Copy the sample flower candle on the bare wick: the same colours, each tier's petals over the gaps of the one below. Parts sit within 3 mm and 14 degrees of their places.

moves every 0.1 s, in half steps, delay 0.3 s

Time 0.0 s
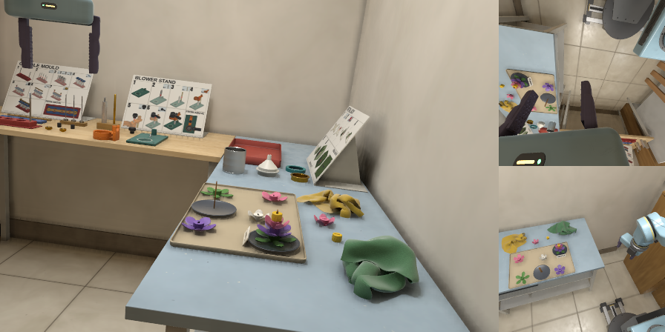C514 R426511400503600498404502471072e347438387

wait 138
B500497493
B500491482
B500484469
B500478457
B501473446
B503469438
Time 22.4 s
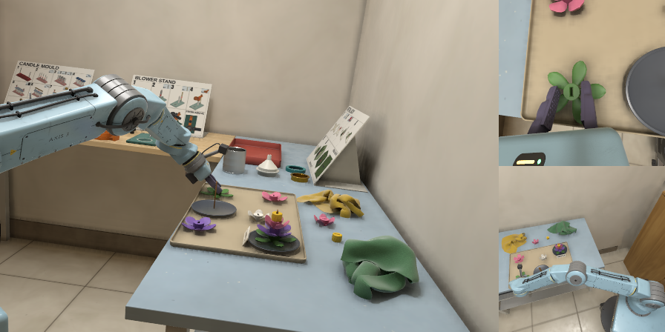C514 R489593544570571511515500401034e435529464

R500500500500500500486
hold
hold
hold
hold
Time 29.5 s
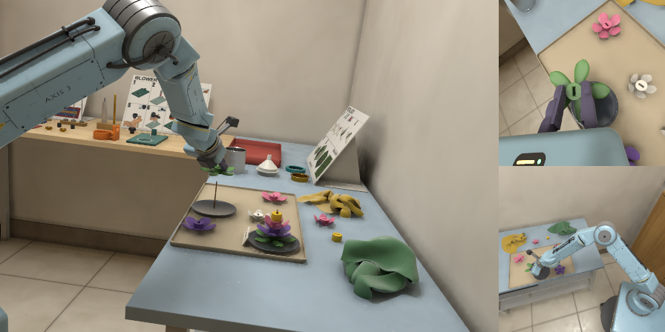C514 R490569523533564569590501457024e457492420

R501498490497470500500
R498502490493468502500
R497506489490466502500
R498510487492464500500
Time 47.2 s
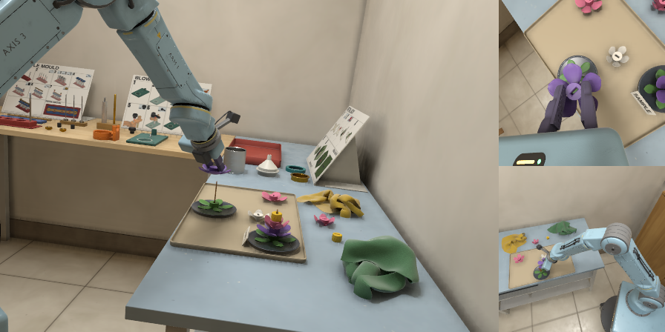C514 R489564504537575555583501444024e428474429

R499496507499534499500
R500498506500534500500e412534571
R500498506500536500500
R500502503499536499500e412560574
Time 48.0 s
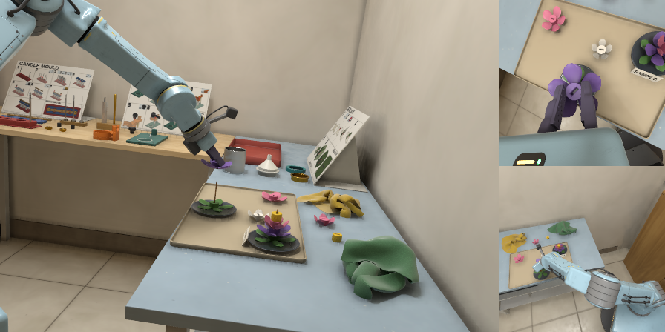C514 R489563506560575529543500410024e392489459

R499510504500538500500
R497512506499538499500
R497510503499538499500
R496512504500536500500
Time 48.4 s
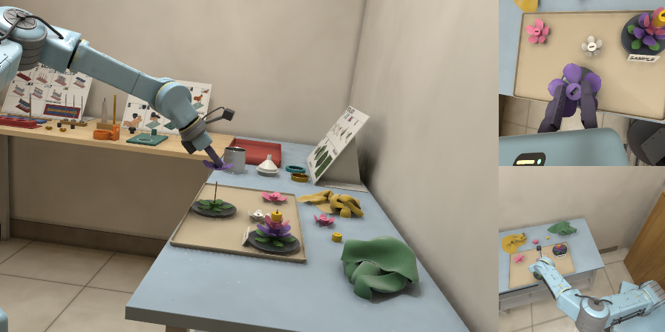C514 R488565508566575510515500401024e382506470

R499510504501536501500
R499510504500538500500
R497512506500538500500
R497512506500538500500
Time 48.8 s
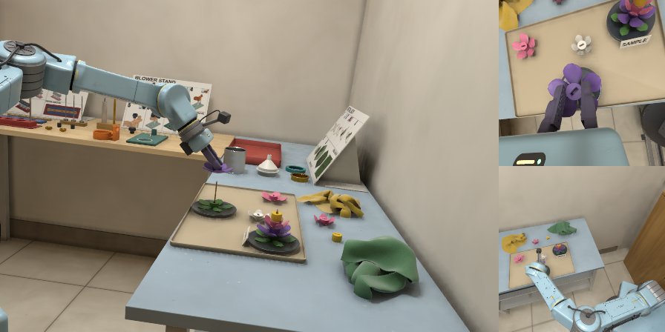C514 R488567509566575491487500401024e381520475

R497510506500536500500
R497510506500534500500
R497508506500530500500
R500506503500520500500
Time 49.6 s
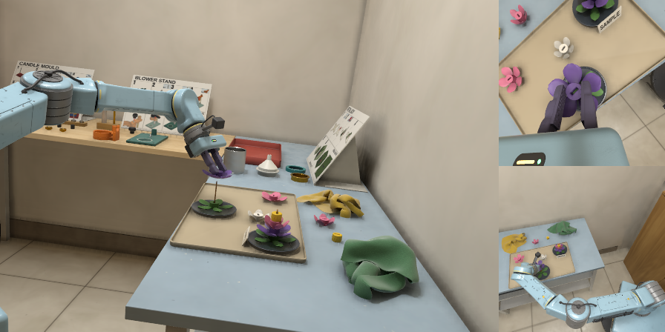C514 R487570510556574464446500416024e394531478

R500506500
R500514500
R500518500
R500518500
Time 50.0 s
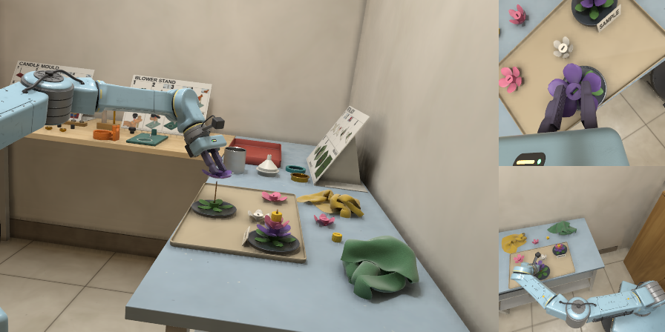C514 R486571511556574464446500416024e394531478

R500524500
R500536500
R500544500
R499546501
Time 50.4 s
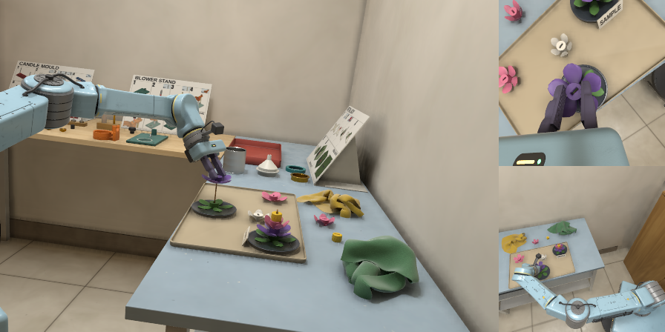C514 R486575511556575464446500416024e393533478

R499542501
R500532500
R500518500
hold
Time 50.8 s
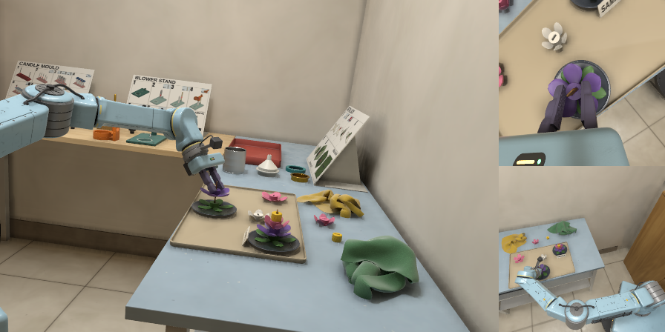C514 R486585511556574464446500416024e393539479

R500502500500500500514
R500500500500500500506
hold
hold
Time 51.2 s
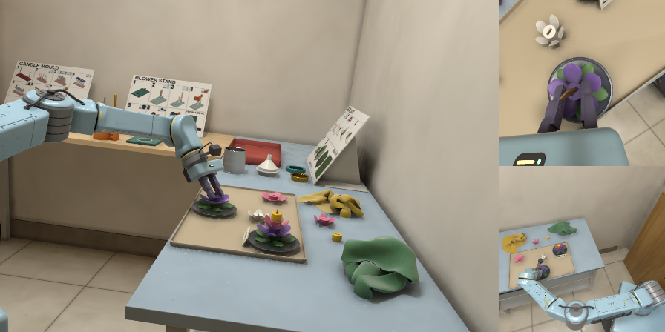C514 R486587511556574464446500416026e393540479

R499500499
R499498496
R497496497
R499498499
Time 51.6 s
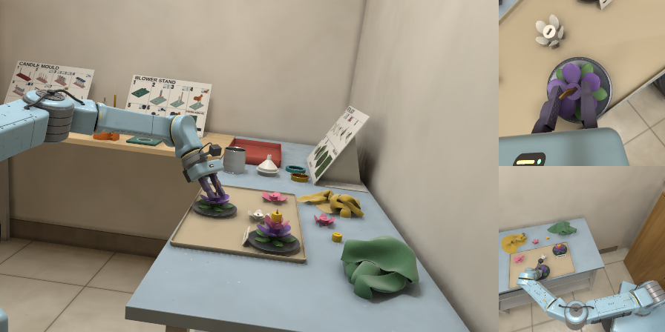C514 R486587510556574464446500416030e393540479

hold
hold
hold
hold
hold
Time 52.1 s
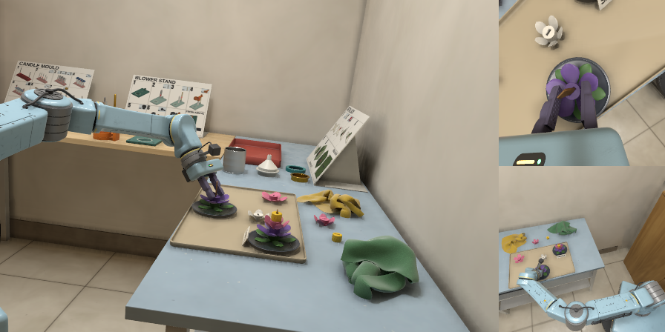C514 R486587510556574464446500416030e392540479

hold
hold
hold
hold
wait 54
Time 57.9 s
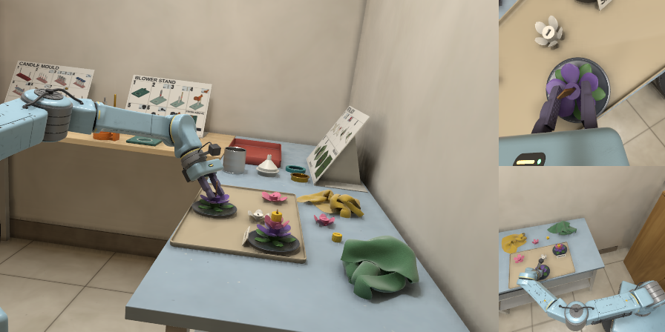C514 R486587510556574464446500416030e392540479

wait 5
R489486506
R479470513
R471458519
R468456519
R473462516500498500500
R482474510
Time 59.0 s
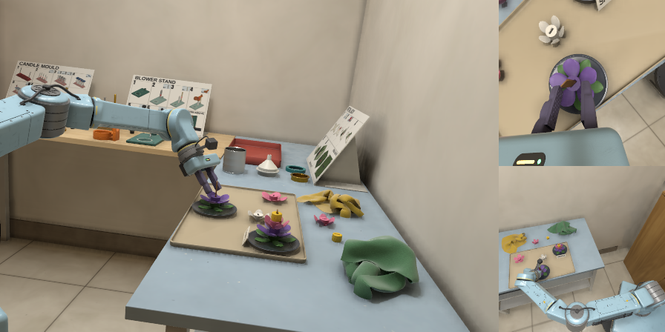C514 R482582513556574464446500416030e390537479

R489476509500496500500
R496470510499490499533
R520468505497480497500
R545472502499470496500
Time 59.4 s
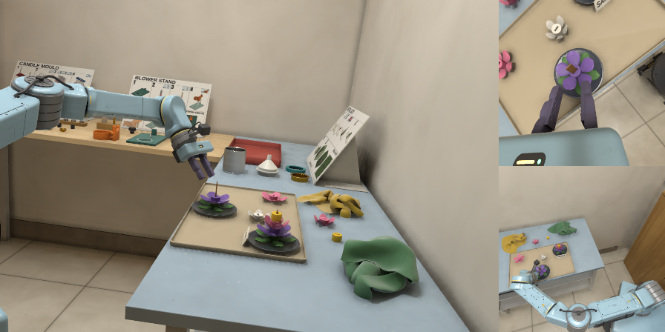C514 R478574516557574465448500415030e387533479

R565482496500464494500
R575492492498462493500e517482497
R582498487498462493500e528482497
R585500487498462493500
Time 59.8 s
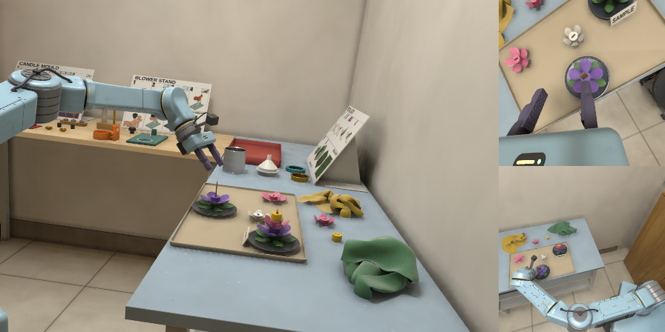C514 R486569516565572477466500406063e388530478

R585502490500462494500
R585502490501464493500
R585502490501464493500
R586502491501462493500
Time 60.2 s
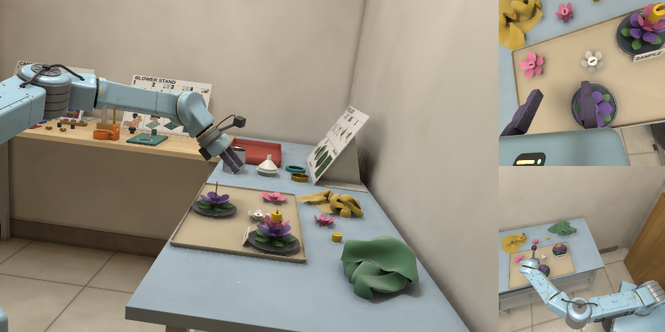C514 R504569514572569496495499400063e395526476

R586502491503462494500
R585502493503460494500
R583502494503462494500
R583502494503462494500
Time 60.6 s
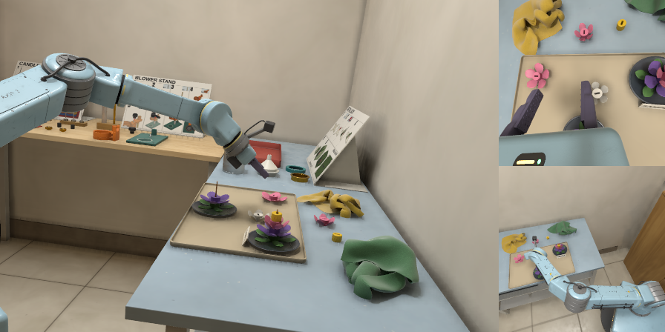C514 R523569511574566517522500403063e411518471

R583504497504462496500
R583506497504464496500
R585518498504466496500
R588536498506468497500
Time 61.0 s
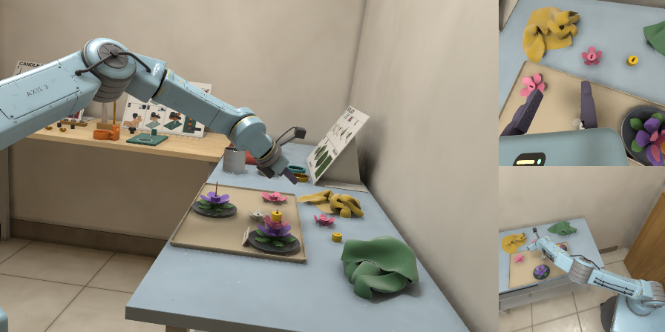C514 R541570510569562538549499413063e436511457

R575550497504476499500
R562560496504486499500
R544556501503492500500
R534546499503494500500
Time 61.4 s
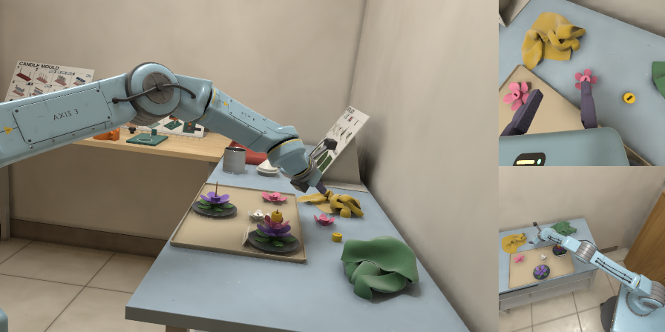C514 R559577509560560553566500425063e458525444

R518526501501496499500
R506512500
hold
R500500500
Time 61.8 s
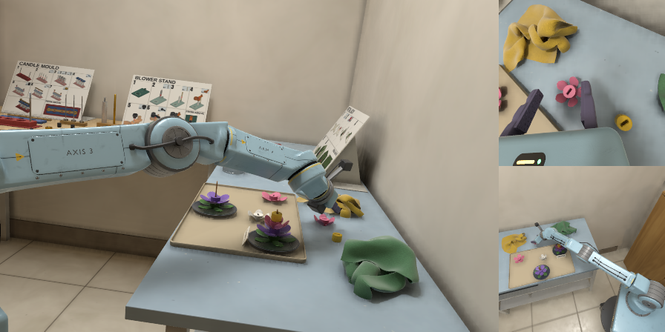C514 R566587508558559557570500428063e466544439

hold
hold
hold
hold
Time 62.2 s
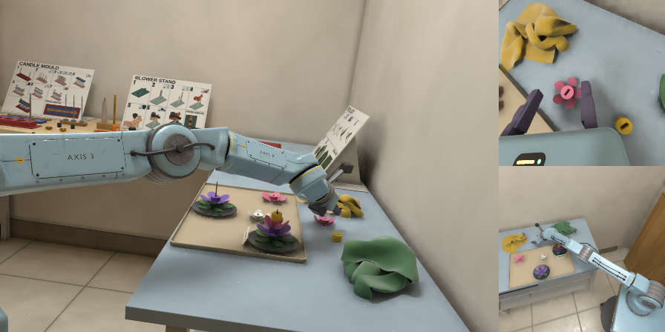C514 R566587509558558557570500428063e466544439

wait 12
R500510500
R499522501499498501500
R499528501
R500528500
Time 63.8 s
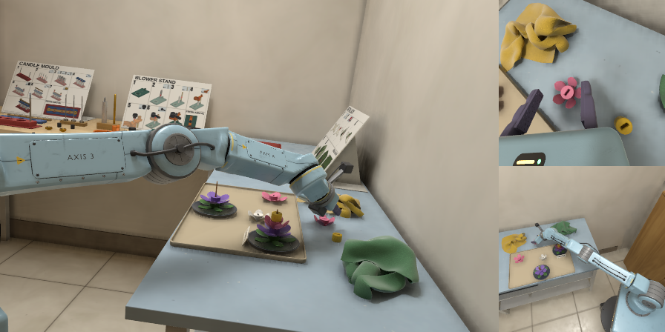C514 R566587509558558557570500428063e466545439

R500520500
R500518500
hold
hold
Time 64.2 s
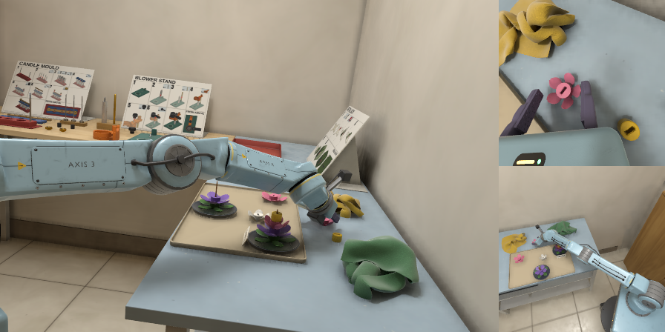C514 R566593509557559557570500429063e467550438

R500500500500500500487
hold
hold
hold
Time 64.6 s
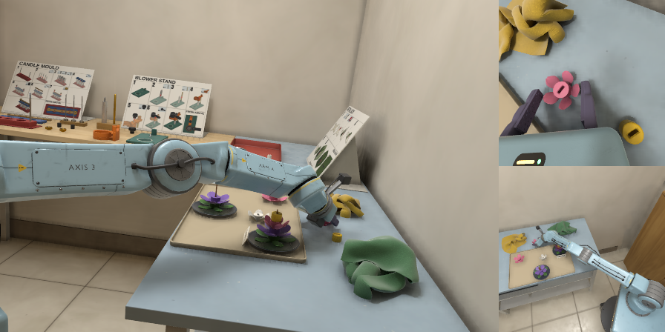C514 R566594509557559557570500429063e467551438

R500500500500500500493
hold
hold
hold
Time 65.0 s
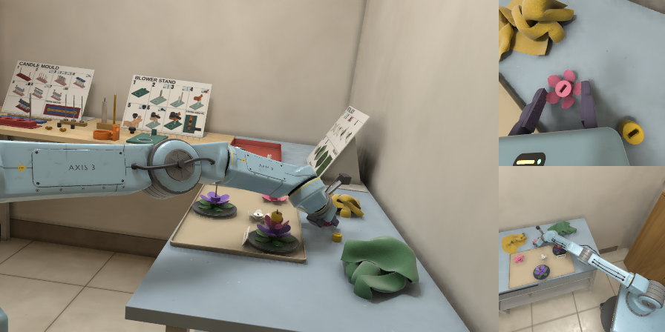C514 R566594509557559557570500429054e467551438

hold
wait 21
R496484499500504500500
R490470499500508500500
R475468500500514500500
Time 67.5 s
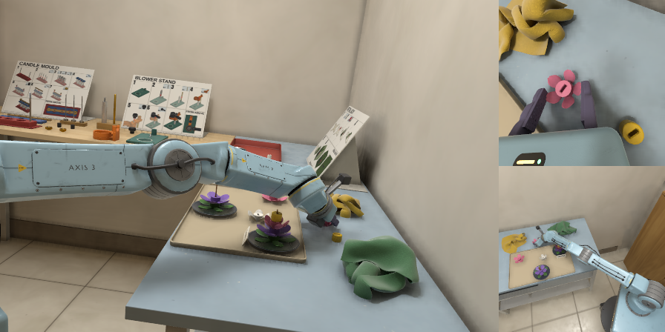C514 R566594509557559557570500429054e467551438

R465482496500518500500e459408528
R456486497500520500500
R446484495499526501500
R435482496499534501500
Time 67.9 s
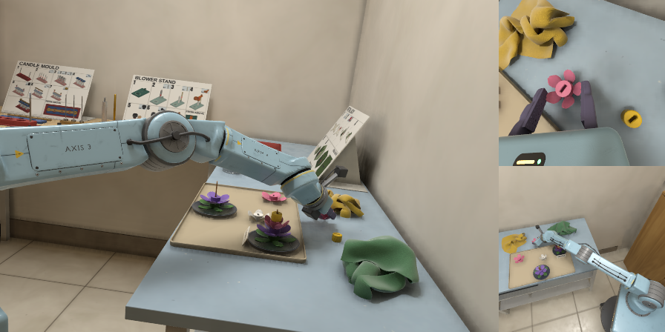C514 R561589509563559551563500423054e461534444

R431478494500538500500
R435478493500536500500e384492580
R438476495500536500500e384514574
R438476495500536500500e385536570
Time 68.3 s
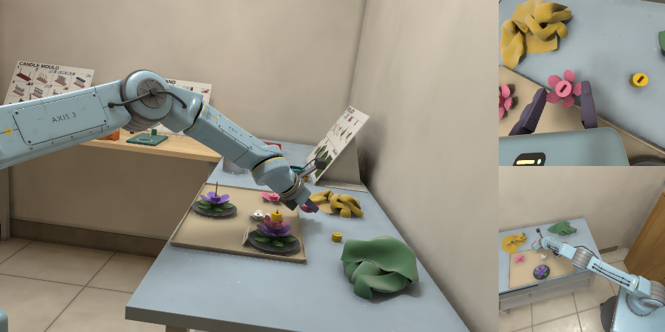C514 R548585508572559536544501410054e443522456

R434478500499536499500
R431478500499536499500
R426474501499538499500
R424474501500540500500
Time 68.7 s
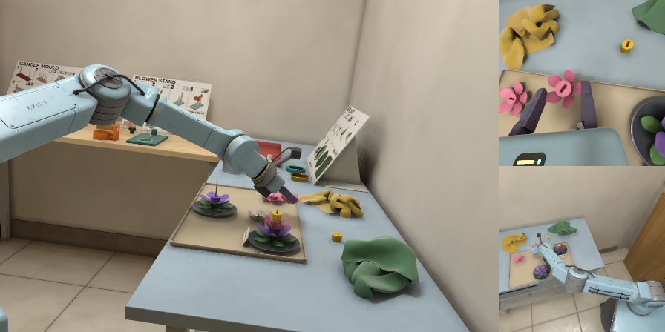C514 R534581507579560516520501402054e420528471

R425476503500540500500
R426476501499540499500
R425478503499540499500
R425478503497538500500
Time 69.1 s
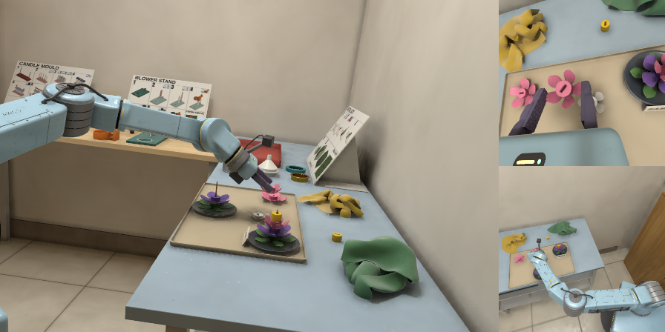C514 R518575507580560494491501400054e402537478

R425478503499538501500
R425480506500540500500
R428484506500540500500
R431492506499538501500
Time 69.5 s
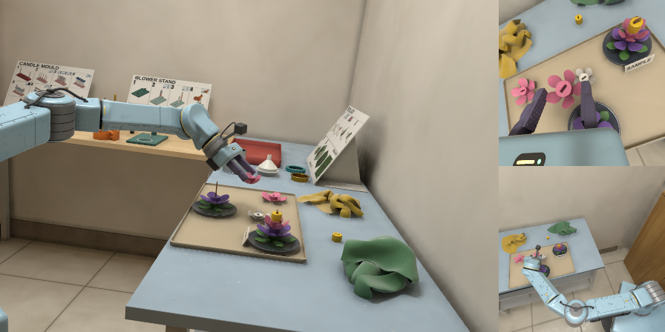C514 R502570507575560471463501407054e393540479

R435502507497536500500
R449510507497530500500
R466512503499520501500
R483508500
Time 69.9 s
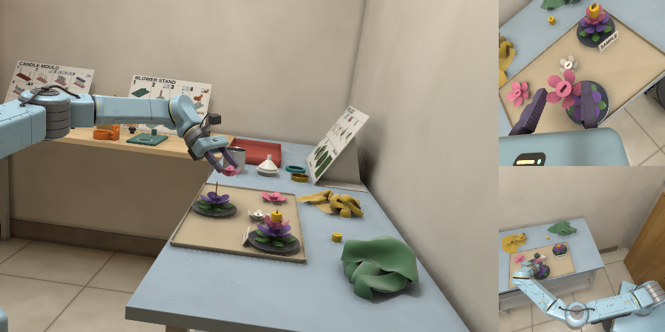C514 R487568509564559451439501421054e393540479

hold
hold
hold
hold
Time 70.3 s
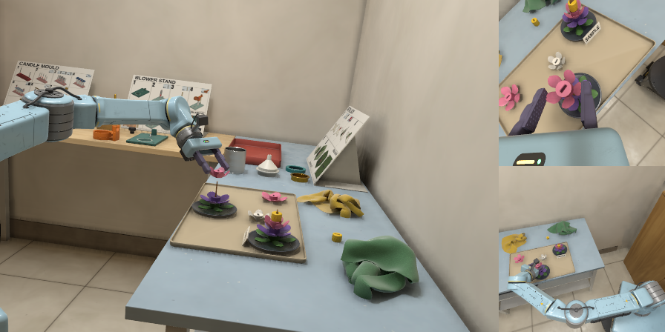C514 R482570509559560445432500427054e394540479

hold
hold
hold
hold
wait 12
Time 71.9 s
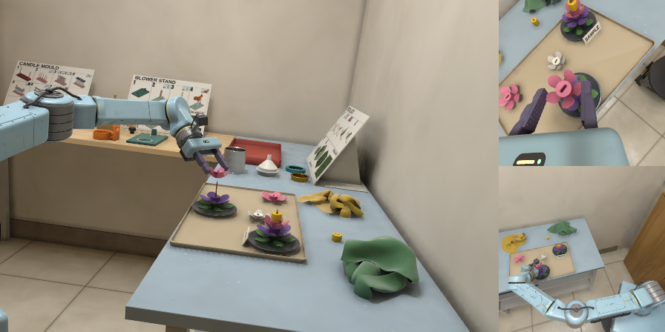C514 R482570509559559445432500427054e394540479

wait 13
R500508500500502500500
R500516500
R500518500
R499516499
R500520500
R500526500
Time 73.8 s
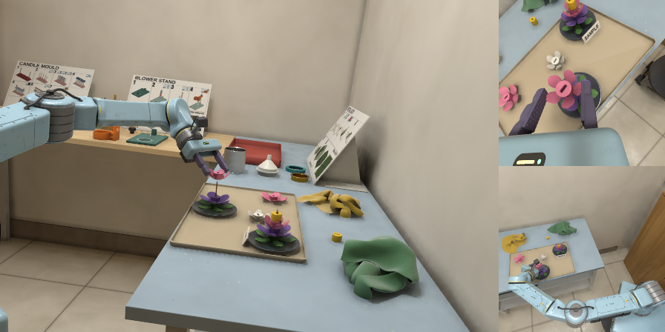C514 R482572509559559445431500427054e394542479

R500534500
R500536500
R500530500
R500520500
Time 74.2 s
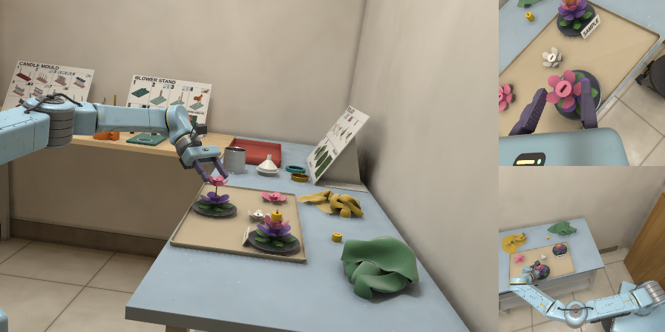C514 R482577509559559445431500427054e394545480

R500510500
R500504500500500500514
R500500500500500500510
hold
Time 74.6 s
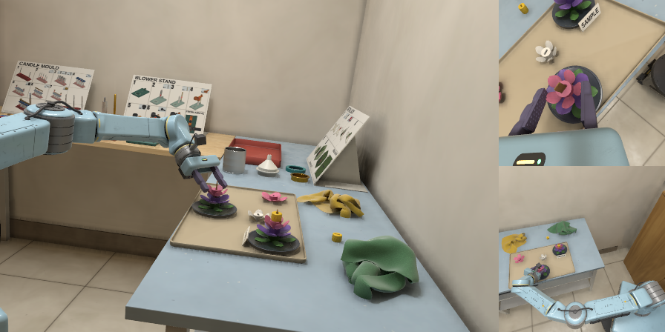C514 R482583509558559445431500427054e394548480

hold
hold
hold
hold
R499498499
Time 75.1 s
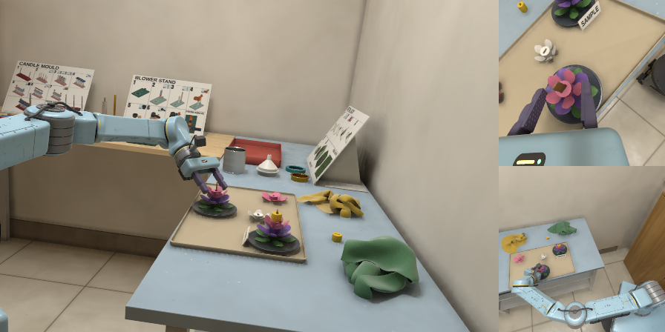C514 R482583509558559445431500427064e394548480

R497496497
R497498497
hold
hold
